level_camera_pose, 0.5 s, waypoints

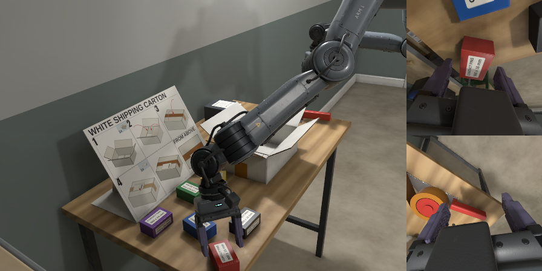R 480 497 1531, 0 100 0, 98 0 18, 94. L 14 607 634, 10 94 -33, 96 0 29, 76. Camera 659, -2 44 90, 100 5 0
R620624633500600500598500518094 L504652409510594467596500529076

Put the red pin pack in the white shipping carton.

L504658406510594467596500529042
